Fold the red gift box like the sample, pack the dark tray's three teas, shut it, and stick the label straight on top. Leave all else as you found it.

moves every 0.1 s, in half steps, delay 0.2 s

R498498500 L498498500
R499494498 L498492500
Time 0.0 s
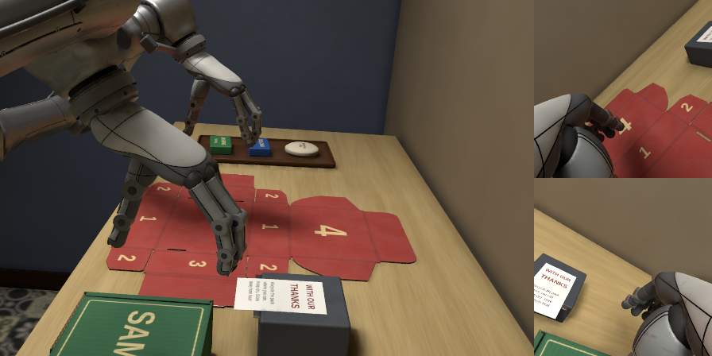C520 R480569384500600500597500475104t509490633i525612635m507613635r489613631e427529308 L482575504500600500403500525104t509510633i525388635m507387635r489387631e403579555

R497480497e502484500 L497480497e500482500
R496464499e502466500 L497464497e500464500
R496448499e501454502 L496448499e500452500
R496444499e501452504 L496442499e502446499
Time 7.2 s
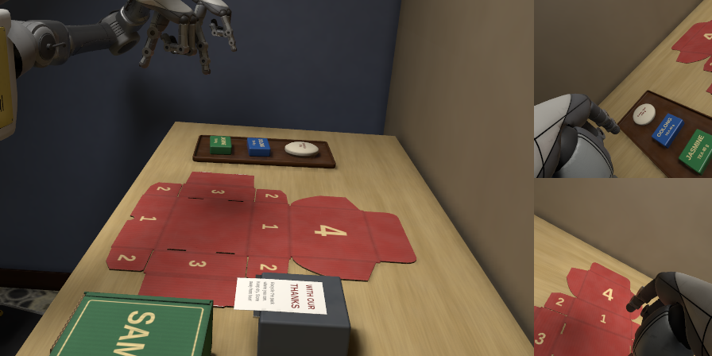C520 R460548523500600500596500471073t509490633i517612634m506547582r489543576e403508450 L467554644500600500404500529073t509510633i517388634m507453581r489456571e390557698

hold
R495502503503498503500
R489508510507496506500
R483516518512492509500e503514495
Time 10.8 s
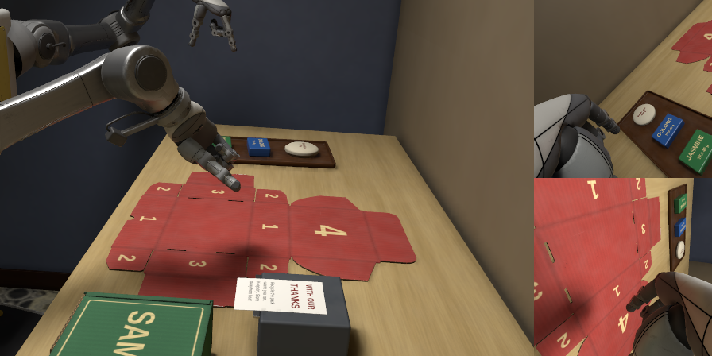C520 R489587465567569475503532595074t509490633i517612634m506547580r489543571e384566416 L467554644500600500404500529073t509510633i517388634m507453581r489456571e390557698

R425496469533510550500
R427486477532506545500
R432480483531504539500
R439472487528502534500
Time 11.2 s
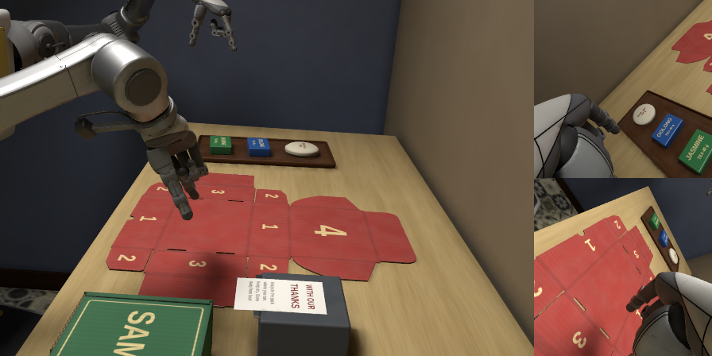C520 R472590458535593489504510599074t509490633i517612634m506547580r489543571e378562412 L467554644500600500404500529073t509510633i517388634m507453581r489456571e390557698

R445468490526498529500e487486493
R450468493523496524500e491484494
R458470495520498520500e491486494
R466474495516498517500
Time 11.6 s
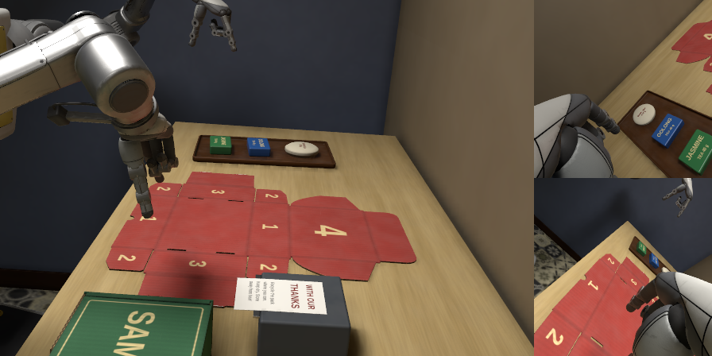C520 R459584456513599508503491600074t509490633i517612634m506547580r489543571e374560409 L467554644500600500404500529073t509510633i517388634m507453581r489456571e390557698

R474474496514498512500
R480482497510496509500
R486488498
hold
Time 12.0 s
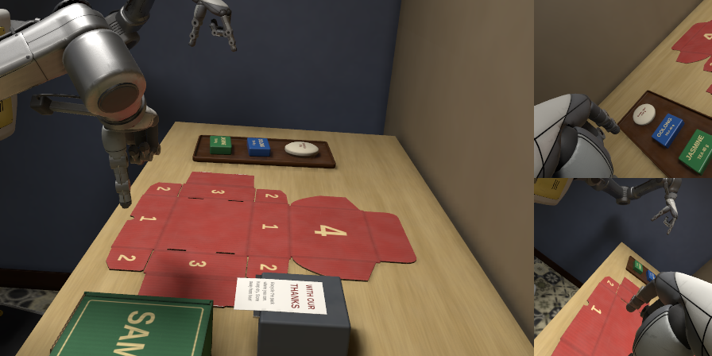C520 R452579456502598519503481598074t509490633i517612634m506547580r489543571e372558408 L467554644500600500404500529073t509510633i517388634m507453581r489456571e390557698

R496498499
hold
hold
hold
hold
R496498499
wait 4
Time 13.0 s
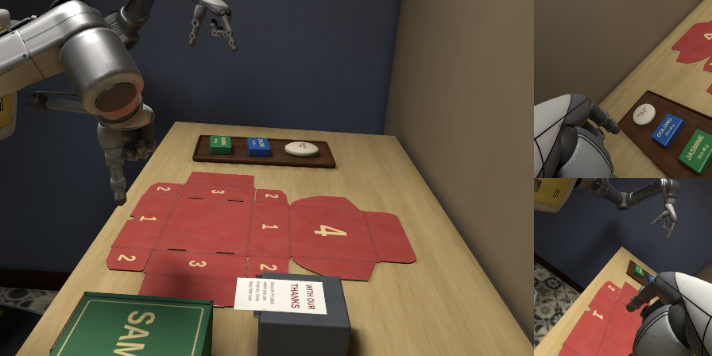C520 R451578456501598520503480598074t509490633i517612634m506547580r489543571e371557407 L467554644500600500404500529073t509510633i517388634m507453581r489456571e390557698

R498504500t500502501i499498501 L492514465499514498500t500498501i499502501
R498510500t501504501i500495502 L487530431497528497500t501496500i500505501
R498516500t500504501i500493502 L485536414495534497500t500496501i500507502
R498516500t500510502i500487502m500500498r500500498 L485536412495534497500t500489503i500512503m500500497r500500498
R496514499t500499500i500498500m501500500r501500500 L483536413493534496500t500500501i500503500m500500499r500501500
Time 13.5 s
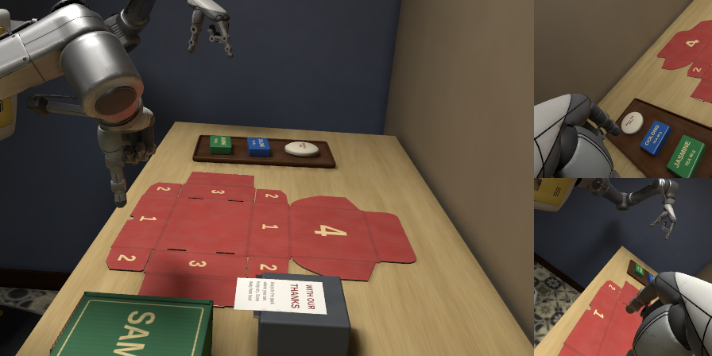C520 R451580456501598520503480598069t509492634i516609635m506547580r489543571e371558407 L465558635501600499409501541069t509508633i516392635m507453581r489456571e391559697

R496514499t500501499i500500499m500500501r500500501 L483538413493536496500t500500499i500501499r500500501
R496514499t501502499i500501499m500500501r500500501 L483538413493536496500t500501498m500500501
R498514500t499500500i500496500 L485538412493534496500t500498499i500502499m500500501
R498514500t500512502i501484501m500500497r500500497 L485536412493534496500t501497500i500504500
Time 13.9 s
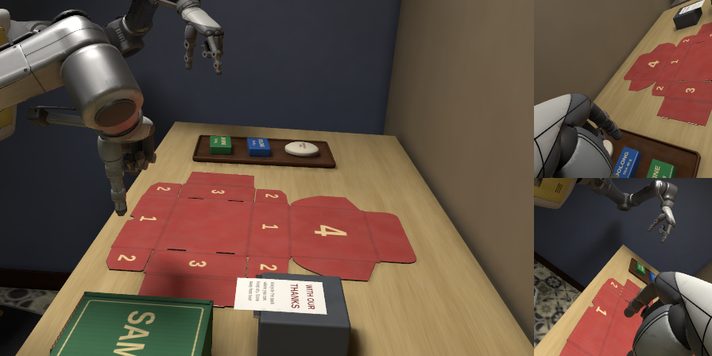C520 R451583456501598520503480598062t510497635i516603636m507547580r490543571e371560407 L463566617503600495421505562062t510504634i516398636m507453579r489457571e394560696

R498514500t500502500i500499500m500500499r499500500 L485536414493536496500t501495500i500505500
R498514500t501503498i500500499m500500501r500500501 L485536414493536496500t501495500i500504500
R498516500t500502498i499501499 L485538414493534496500t501496500i500504499e554536468
R498516501502500500500t501506498i499497499 L485538412493534496500t501495500i500504498e563550456
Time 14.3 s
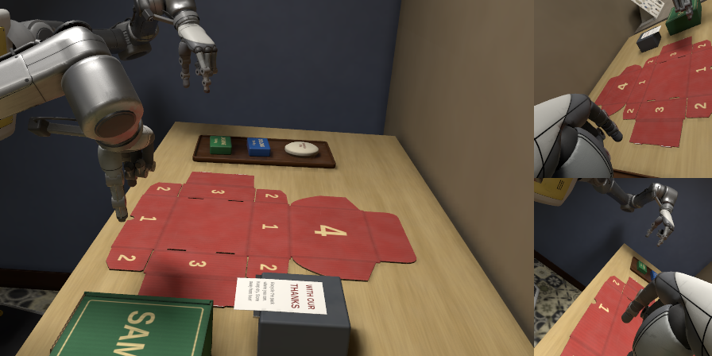C520 R451587456501598520503480598052t511503635i517595636m507547579r489543570e370561407 L460574599503600491439509579055t511499634i516402636m507453580r489456572e401561693

R498514501t500505500i500493500m500500499r500500499 L485538412493536496500t501495499i500504497e564556450
R498512500t501516500i502482496m500500497r500500497 L485536412493536496500t501495498i500503497e564556444
R498514500t501503497i500499497m500499500r499500500 L485536414493534496500t501495495i500504496e561558439
R498514500t501501495i500503495m500500501r500500501 L485536414493534496500t501495495i500504496
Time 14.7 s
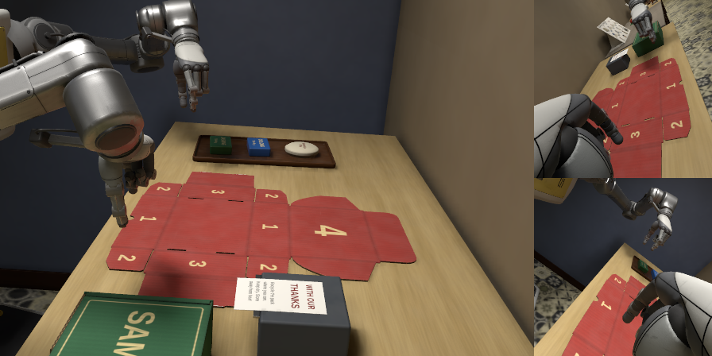C520 R451590456500598521503479598044t512508634i516590635m507547580r489543571e370563407 L458582580502599486461513591045t512492633i516408633m507453580r489456572e413569685

R498514501t500498495i499504495 L485536414495534495500t501496495i500504496
R498516501t501502495i500498495 L486536416495534495500t501495496
R496518499t501504495i500496495e500502500 L487538422495530497500t500493499i500506499m500500499r500500498
R498524500t501503495i500496496e498508501 L489542437495524497500t500500499i500501499m499500500r500500499
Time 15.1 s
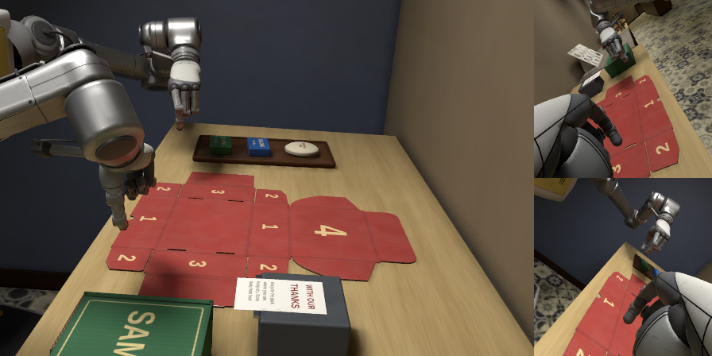C520 R451593456500598521503479598037t513514629i516587628m507547580r489543571e370565407 L455590562501598483484517597036t513486627i517414628m507453580r489456572e425580673

R498528500t501503496i500496497e500512502 L492542452495520497500t501499497i500503496m499500500
R498538501i500496499 L493546471496512499500t501499496m500500501r500500501
R498544501t501503499i501496500 L496550484498506500500t501496497i500503498m501500500
R498548501i500496500 L497550495i500504500
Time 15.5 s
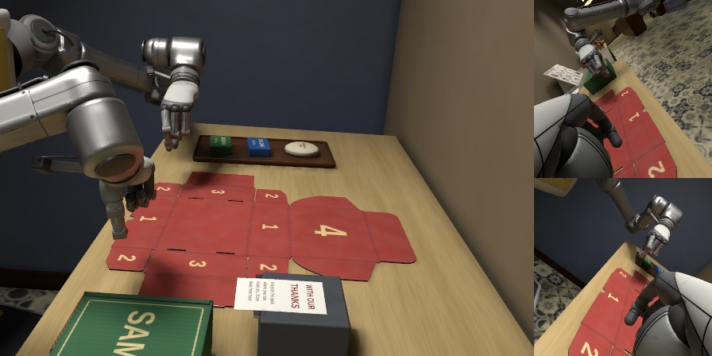C520 R451599456500598521503479598030t514518622i517581623m507547580r489544571e369567407 L454599550500598480501520598031t514483624i517418624m506453580r489456571e431588662

R498546501t500504500i500497500 L498546500i500505500
R498530501 L498530501t500497500
Rt500503500
Ri501497499 Lt500497500
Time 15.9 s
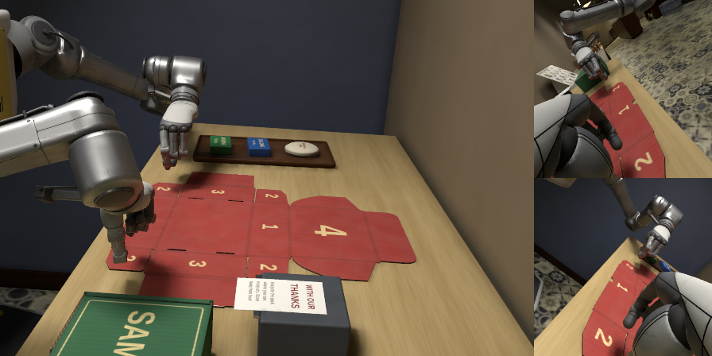C520 R451609456500598521503479598024t515522622i517577623m507547580r489544571e368572408 L453609548499598479503521598025t515479622i517423624m507453580r489456571e428595660

R498498501t500506499i501492498m500500497r500500498 Li501503499
Rt500501500i500501500m500500501r500500501 L500498502t500494499i501507498m500500497r500500497
Rm500500501r500500501 Lt499500500i500499500m499500500r500501500
Lt500500501m500500501r500500501
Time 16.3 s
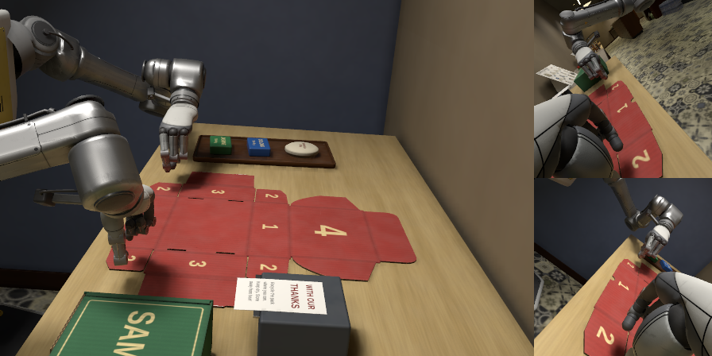C520 R451610456500598521503479598017t516526622i518572622m507547578r489544570e368572408 L453609549500598479503521598021t515476622i518425623m507453580r489456571e428596660

R500498502 Lt500501500m500500502
hold
hold
R498498501500502500500
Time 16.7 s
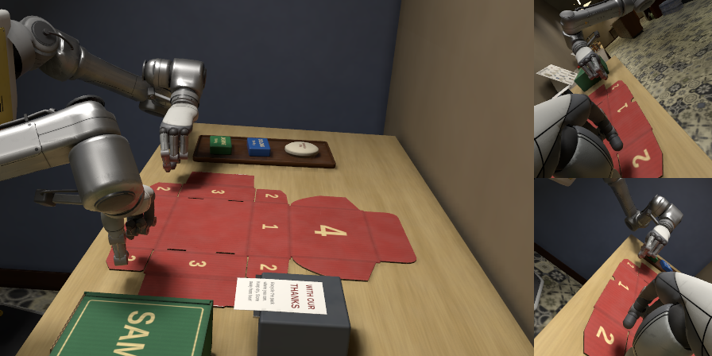C520 R451610456500598521503479598021t515525622i517577623m507547580r489544571e368572408 L453609549500598479503521598020t515475622i517424623m507453580r489456571e428596660

hold
Le503488503
L498498500e511458515
Le514434524
Le517424523
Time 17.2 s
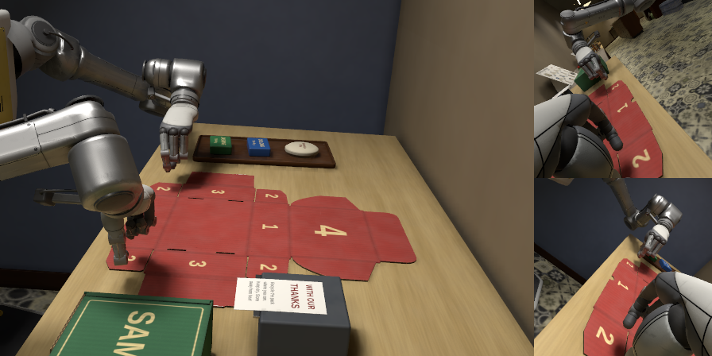C520 R451610456500598521504479598021t515525622i517577623m507547580r489544571e368572408 L453610549500598479503521598020t516475622i517423623m507453580r489456572e428595661

Le513440516
hold
hold
hold
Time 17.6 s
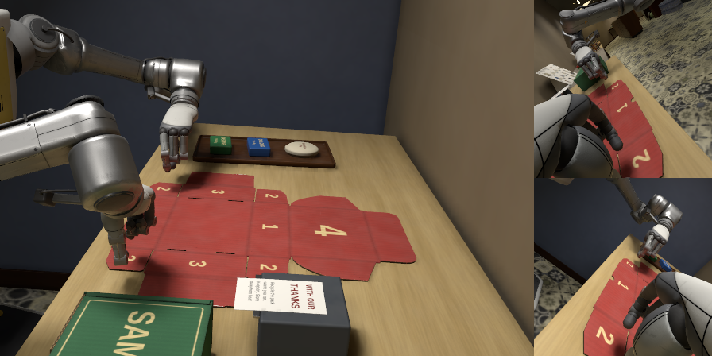C520 R451610456500598521504479598021t515525622i517577623m507547580r489544571e368572408 L453609548500598479503521598020t516475622i517423623m507453580r489456572e431581666

R498508500t500502500i500499500 L498508501t500499500i500501500
R498516500t500503500i500498500 L498516501t500498500i500502500
R498522500t500509498i501491497m500500498r500500498 L498522501t500491499i501509498m500500497r500500498
R498522500t500502500i500498500m500500501r500500499 L498522500t500498500i500502500m500499500r500501500
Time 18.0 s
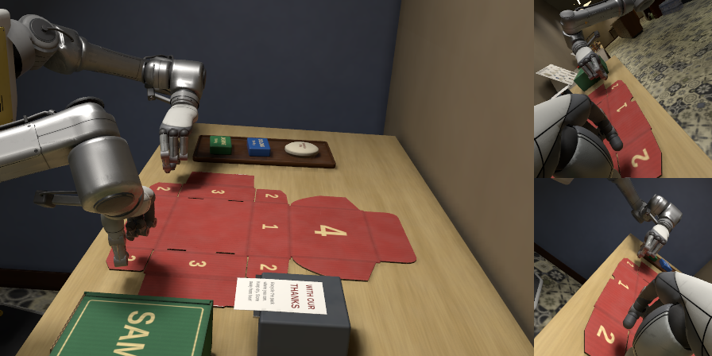C520 R451611456500598521504479598020t516525622i517576623m507547580r489544571e368573408 L453611549500598479503521598020t516474622i517424623m507453580r489456572e430581666

R498520501t500501500i500499500m500500501 L498522500t500499500i500501500m500500501r500501500
R498520501t500505499i501495499m500500498r500500499 L498520500t500501501i500499501r500500501
R498520500t500501500i500500501m500500499r500500501 L498520501i500500501
R498518500t500504499i500496499m500500499r500500499 L498518501
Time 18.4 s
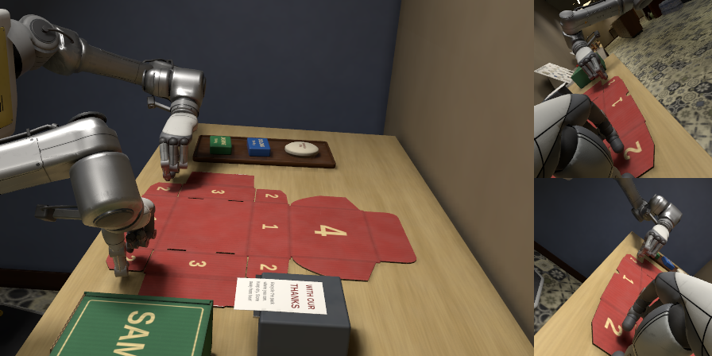C520 R451615456500598521504479598014t516530622i518572623m507547580r489544570e368575408 L453615548500598479503521598014t516471622i518428623m507453580r489457571e429584666

Rt499497501i499503501m500500502r500500501 L498510501
R498504501t499496502r500500501
Rt499495502 L498506500t500501501
Ri500501501 Lt500502501
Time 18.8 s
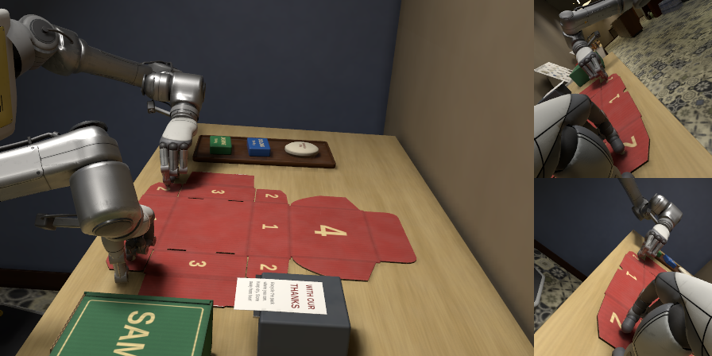C520 R451618456501598521503479598010t517533621i518571623m507547579r489543570e368577409 L453618549500598479503521598013t516470621i518427624m507453580r489457572e429585666

R500504502t499494502 L499506498
R499500510 L499502489
R499498520t499494503 L499498481t500502502
R496498524t499495503 L500498484500502500500
R490500524500504500500 L501498496500504500500
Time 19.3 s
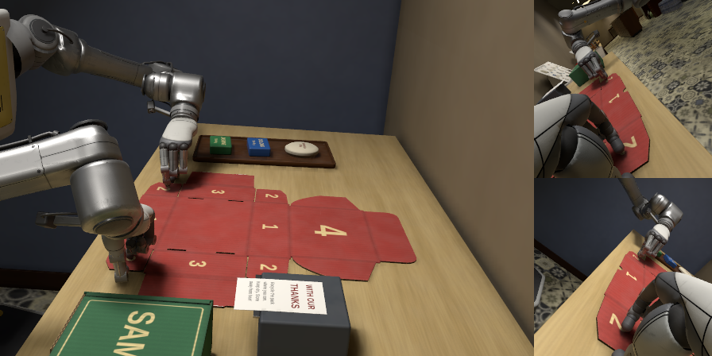C520 R450618456500598521504479598014t516530621i518573624m507547580r489544571e368577409 L453618548500598480503520598014t516471621i518427624m507453580r489457572e429585665

R478502529500510500500t500501501 L509500513498510500500
R465504539502514500500t501505501e463502484 L514500524498516500500
R460506545504518501500t501508500e457502483 L517500531500518500500t500498500
R459506547504520501500t502510500e453500482 L518502534500520500500t501497500
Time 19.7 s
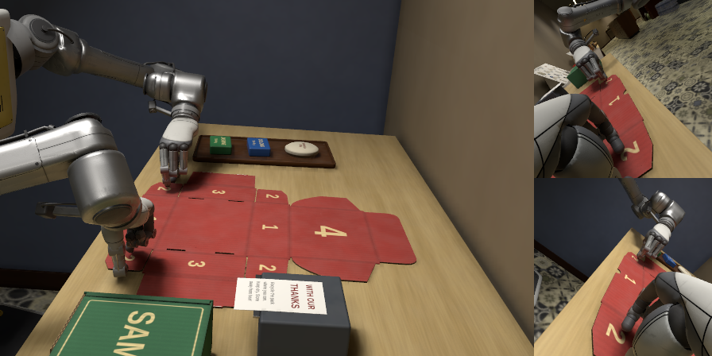C520 R449617461501598520507480598023t515521623i518573624m507547580r489544571e366576408 L454617547499598480506520598017t516473623i518427624m507453580r489457572e431585664

R459506549502520500500t502511499 L519502532500520502500t501496500
R459506549502518499500t502512499 L519502530500520502500t501495500
R464504544504516499500t502513498 L518500525500516500500
R472504538504512501500t503514498 L514500518498514500500t501494500
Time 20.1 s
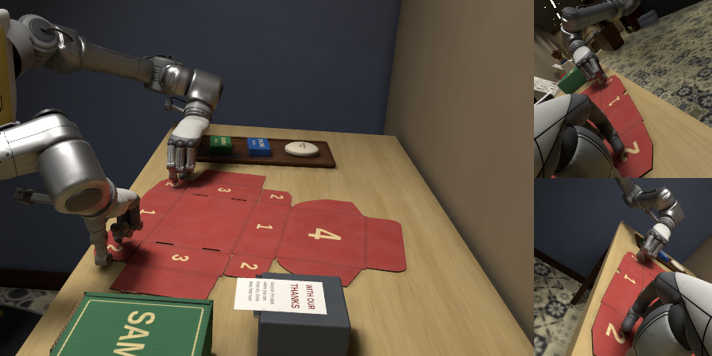C520 R442617469504598519520481596022t515522624i518573624m507547580r489544571e357575404 L458617554496598480519520596017t516474623i518427624m507453580r489457572e430581666

R483504525504506501500t503514497 L506502508
Rt503514497 L500502502t501492499
Rt503515497 L497502497500502500500
Rt503516497 Lt502491499
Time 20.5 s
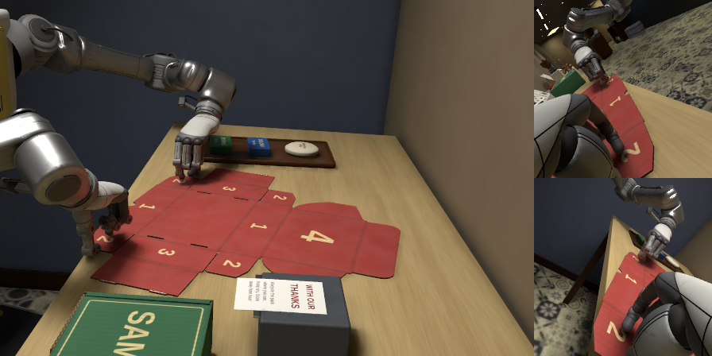C520 R436617475506598519528480594019t515524623i518573624m507547580r489544571e351574402 L461617558495598480527521594018t515474623i518427624m507453580r489457572e430579667

R500500508 Lt502490498
R502496507t503517496 L498496493
R505488505t503517496 L496488491t502489498
R504478507 L494478490t502487498
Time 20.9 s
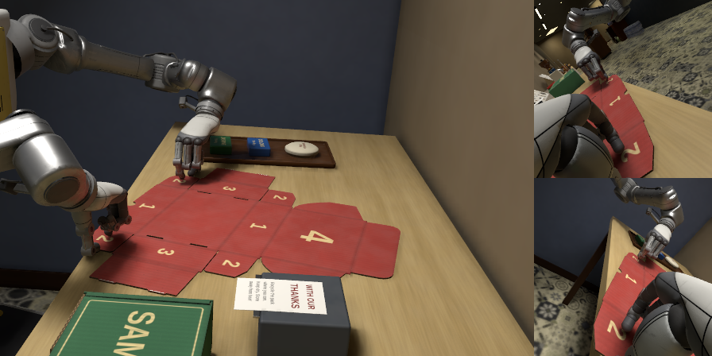C520 R436617475506598520528480594018t515525623i518573624m507547580r489544571e351574402 L461617559495598481528520594018t515474623i518427624m507453580r489457572e431579667

R501470511t503517495 L493470488498500500500t503485497
R501460519 L492460483t503483496
R504454526 L489454477498500501500t504482495
R507454537507498498500t504518495 L486452465493500502500t504481495
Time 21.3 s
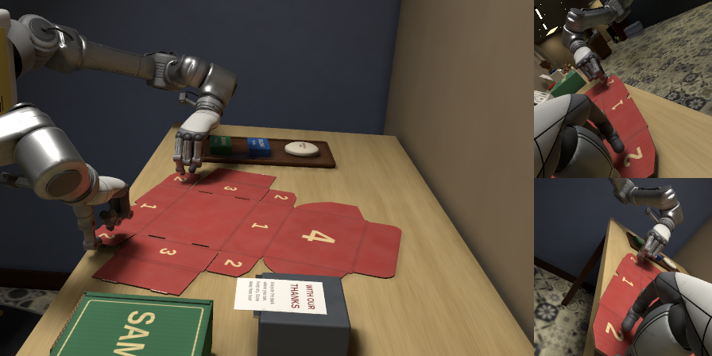C520 R437614475506598520529479594017t516527623i518573624m507547580r489544571e352573402 L461614558495598481528520594021t515477624i518427624m507453580r489457572e431578666

R509460544511498497500 L484458457488502505500t504480495
R511468552516498496500 L480468449484502506500t504480495
R512482557517500496500t501508500 L479482445482502508500
R513494555520500495500t500499503 L479494443482500506500t501495500
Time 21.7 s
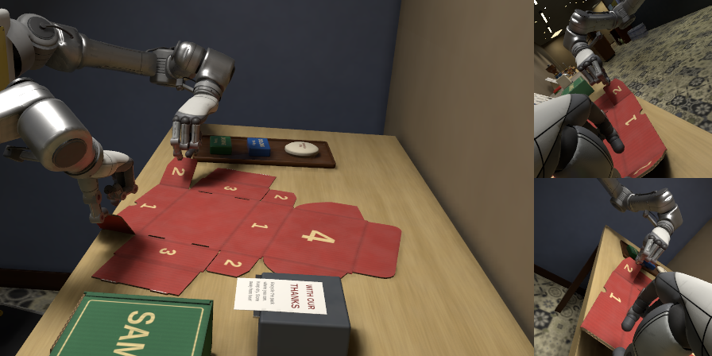C520 R438603480507597523528476593007t518537618i518573624m507547580r489544571e355570402 L460603553494597477527523593014t516471621i518427624m507453580r489457572e434575664

R513504555520500495500t499494504 L479504445480500505500t500502502
R511518552518500494500t498491504e518538517 L480518449483500504500t499506503
R512532549514500495500t498489504 L483532454484500504500t498509504
R510540540t498490503 L487540462t498510504e500536477
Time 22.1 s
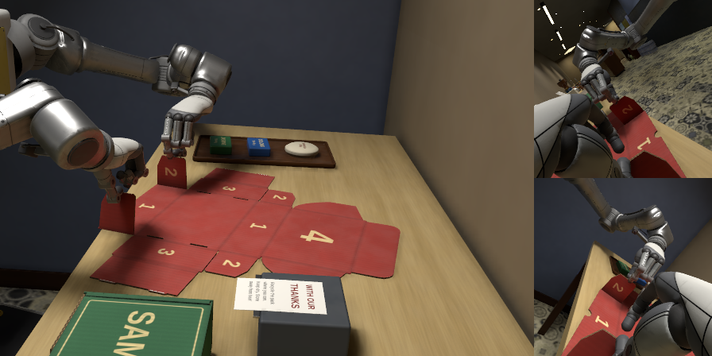C520 R442601491510593535526464589000t519544618i518573624m507547580r489544571e360576405 L456601541490593466526536590000t519456617i518427624m507453580r489457572e436581658

R507542531t499492502 L489542470t498509503
R503540521t499493501 L491540479t499508502
R502534517502500499500 L491536485t499506501
R501524511 L494524490t499505501
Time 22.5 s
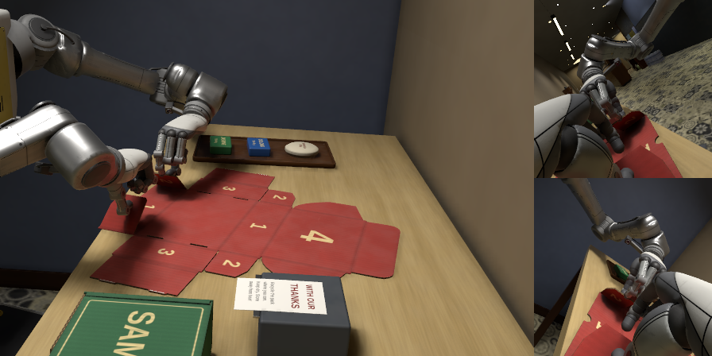C520 R444609500511591540526458587012t516531623i518573624m507547580r489544571e363583409 L454609532488591460526542587010t517467622i518427624m507453580r489457572e436588654

R500508506t500498500 L497508495
R498482500 L500480502
R496456493 L502456509
R492430482498500501500 L506430518502500499500
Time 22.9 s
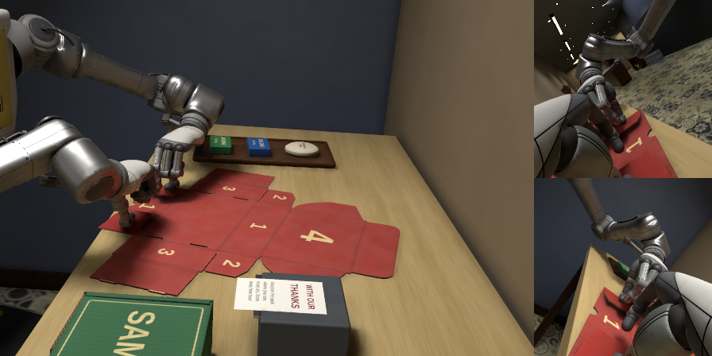C520 R445614502512590541526457587016t516528623i518573624m507547580r489544571e363587410 L453614530488591460526542587015t516472623i518427624m507453580r489457572e436592652

R490418473494500500500t500501500 L508418527504500499500t500500499
R498420458491500502500t500502500 L520422536507500498500t500498499
R506438444489500503500 L536438544509500496500
R524468423491500504500 L563466551511500497500t500498500
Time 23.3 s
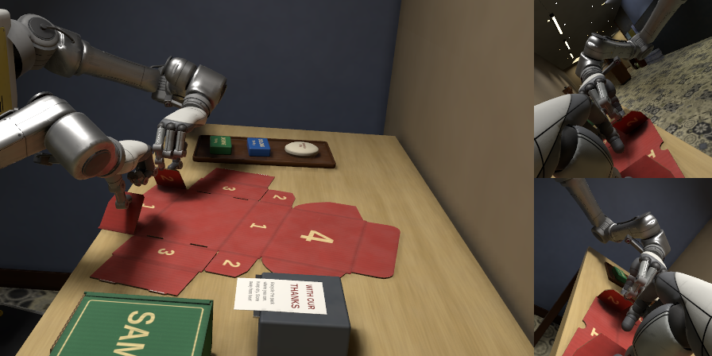C520 R444602499511591539526459588017t516527623i518573624m507547580r489544571e363579408 L454602533489591461526541588017t516474623i518427624m507453580r489457572e438584654

R542494410491500504500e509476498 L583492554511500499500
R554510409491500504500 L595510549511500499500
R561516416489500503500 L596518537511500497500
R568524429489500501500 L597526523509500496500
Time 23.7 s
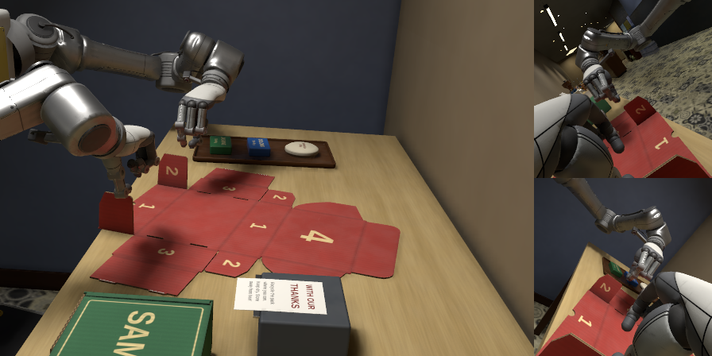C520 R448594484509594533527466590015t516528623i518573624m507547580r489544571e363572406 L466594544491594467526534590015t516471622i518427624m507453580r489457572e439576656

R577532439491500502500 L599532509509500496500e531496444
R585540450491500502500 L599538494509500496500e537496429
R592544455491502502500 L600542486509500496500e538496417
R593544460489502501500 L597546484507500496500e536500408
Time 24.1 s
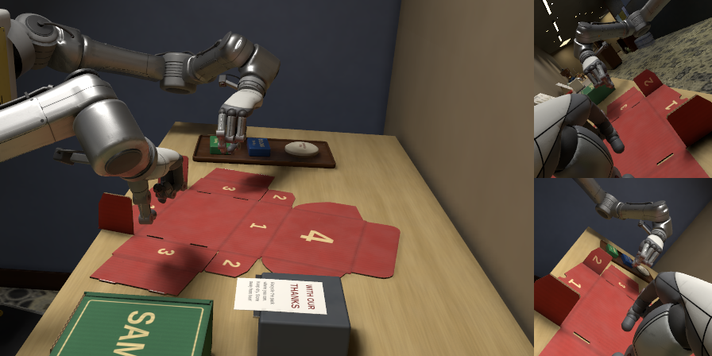C520 R463599468507596528527471592015t516528623i518573624m507547580r489544571e372572410 L487599550492596473527528592015t516471622i518427624m507453580r489457572e444575649

R587542465490500499500 L591544484507500496500e533494403
R565542473492500500500 L569542487e526494416
R544540482 L548540490505498497500
R520538493 L522538495
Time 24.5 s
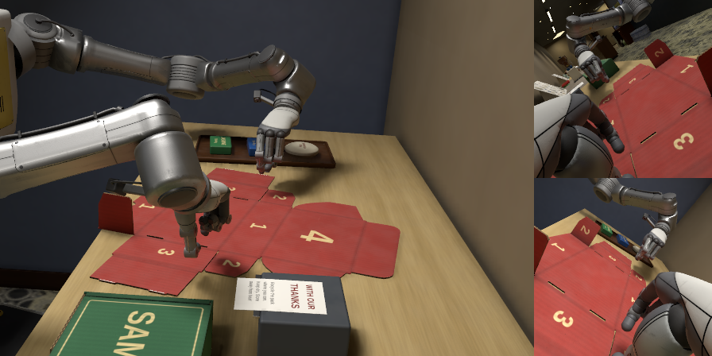C520 R482608459505597523527476593015t516528623i518573624m507547580r489544571e388571421 L507608547493597478528523593015t516471622i518427624m507453580r489457572e451574632

R504534499 L505534497
R498522500 L498522501501500496500
R498508501
hold
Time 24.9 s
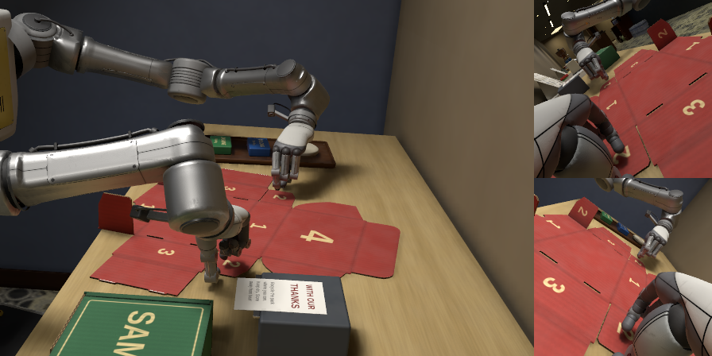C520 R488617456505598521528478594015t516528623i518573624m507547580r489544571e395573427 L514616546493598480527521594015t516471622i518427624m507453580r489457572e453575624

hold
R503500513 L495500488
R506500524 L491498479
R504494524t500501500 L491492479
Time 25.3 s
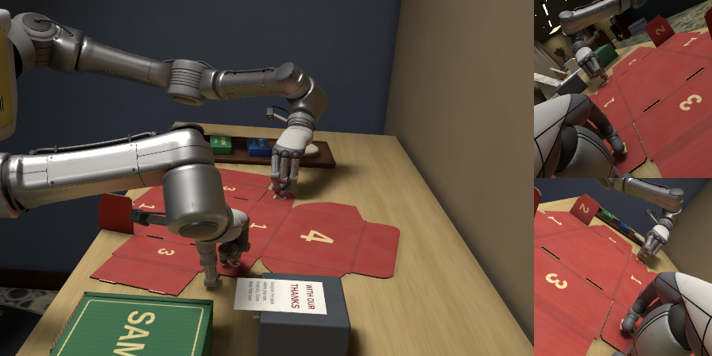C520 R488617456506598521528479594015t516529622i518573624m507547580r489544571e395573427 L514617546494598480528521594014t516471622i518427624m507453580r489457572e453576624

R502486517 L493486486
R501478513 L493478488
R499468512t501506499 L492468490t501494499
R500458516t502508498 L491458487t502491498
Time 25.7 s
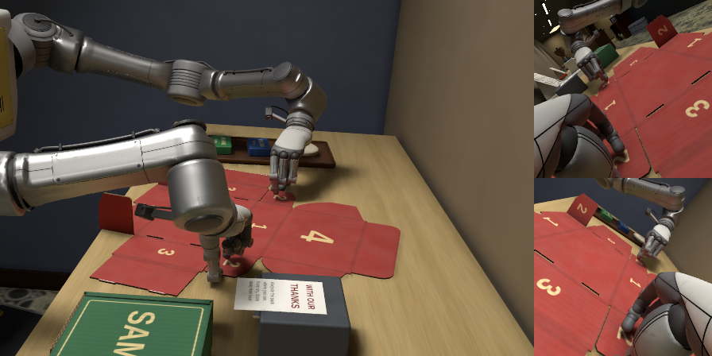C520 R489617459505598520528479594019t515525623i518573624m507547580r489544571e395574428 L513616543495598480527520594019t515476623i518427624m507453580r489457572e453576623

R504452524t502509498 L491452479498500501500t502490498
R508450533505498497500t502511498e517478513 L488450468493500502500t502488498
R510454542511498497500t502512497e517484515 L486454459489500503500t502487498
R512464551516500496500t503513497 L483466452484502504500t503486498
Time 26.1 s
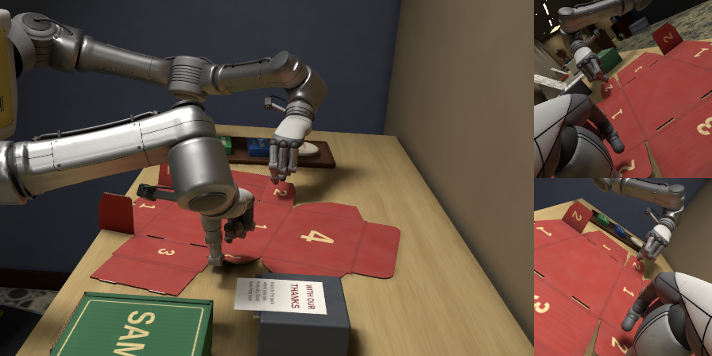C520 R489609461506598520528479594021t515523623i518573624m507547580r489544571e396571428 L512609541495598480527521594021t515478623i518427624m507453580r489457572e454573622

R515478555517500496500t502513498 L481480446482502506500t503486498
R514496557520500495500 L478498441482500508500
R514510557520500495500 L479512443482500508500e497526472
R511526552518500494500t499497503 L482526448482500506500t499503503e497528472
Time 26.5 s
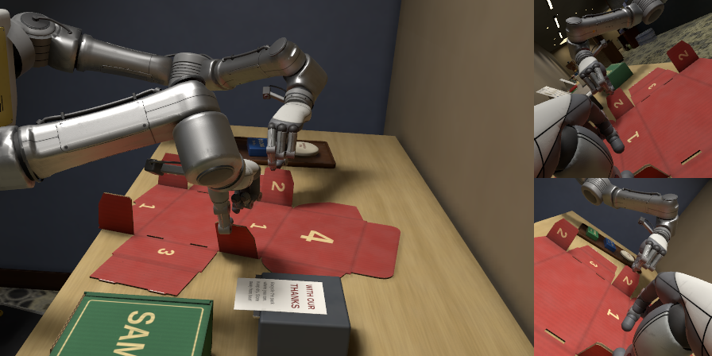C520 R492600470508596528527471592009t517535619i518573624m507547580r489544571e398568430 L510600532493596472527529592009t517465620i518427624m507453580r489457572e455572619

R512534549516500496500t499494504 L485536455484500504500t499506503
R508538541509500496500t499494503 L485538463t499506502
R506540533t499494502 L487540472t499506502
R502540523t499494501 L491538479t499506501
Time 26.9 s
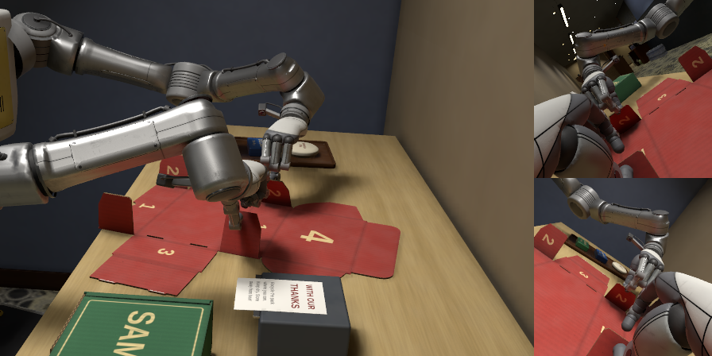C520 R495605481511591540526459587008t517536621i518573624m507547580r489544571e400575434 L507605521488591461526541588007t517464621i518427624m507453580r489457572e454577615

R502534517 L492536483t499505501
R501524511t500496501 L494524490t499504500
R499508506t500497500 L497508497
R496480499 L500480502
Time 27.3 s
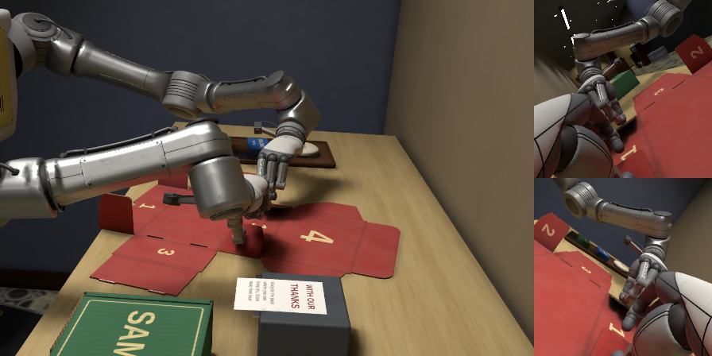C520 R497613487512590541526457587014t516530623i518573624m507547580r489544571e401580437 L505613515488591460526542587013t516470622i518427624m507453580r489457572e453582611

R496458493e506474493 L500456508
R492430482498500501500 L502430517500498498500
R488416474496500501500 L505418528505500497500
R481418460493500502500t500501500 L507420545507500498500t500499500
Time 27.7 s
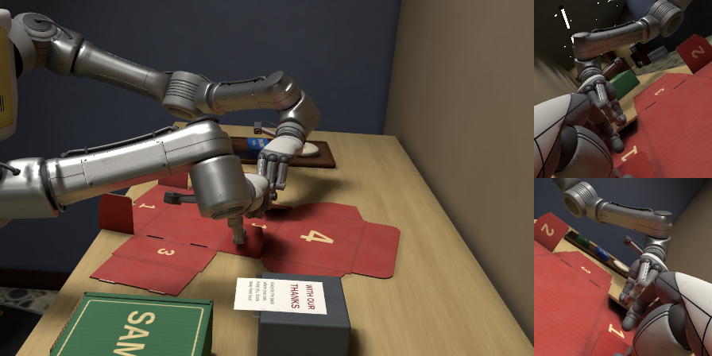C520 R497610487512591541526457587016t516527622i518573624m507547580r489544571e401579437 L505610516488591460525542587016t516472622i518427624m507453580r489457572e453581611

R473434444491500502500t500502500 L507432562509500498500e509452531
R461464426491500502500 L507464584509500498500e500468548
R451488411493500502500 L507488601507500498500t500499500e493486558
R444504403493500502500 L507502611506500500500e489496561
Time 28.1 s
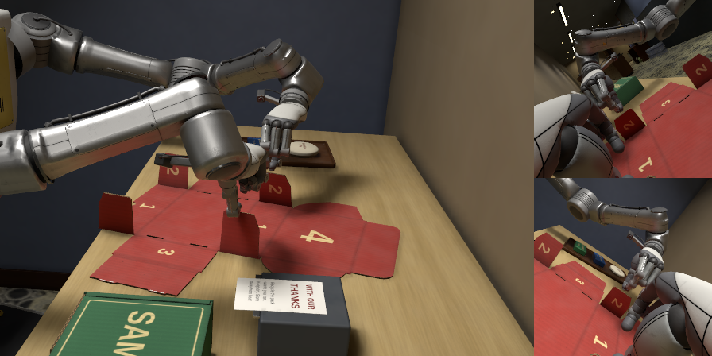C520 R494595478511593536526462589016t516528623i518573624m507547580r489544571e399570431 L507595525490593464526538589015t516472622i518427624m507453580r489457572e454573618

R442506403493498502500 L504506613506500500500e487496561
R441508408493498502500 L501508608506500500500
R440514419493500504500 L493514601509502498500
R433528438493500504500e449506464 L477526589509502498500
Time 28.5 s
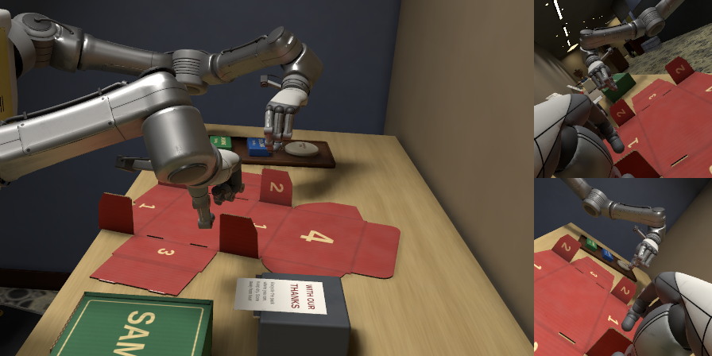C520 R483594459510594532527467591015t516529623i518573624m507547580r489544571e389568420 L509594546492594468526533591015t516471622i518427624m507453580r489457572e452570632

R428540459491500504500e440510462 L462542575509500498500
R422554480491500504500e431520464 L445556560511500499500
R423562495491500504500e434522469 L439562546511500499500
R438560499493498504500e451522481 L448560532509500498500
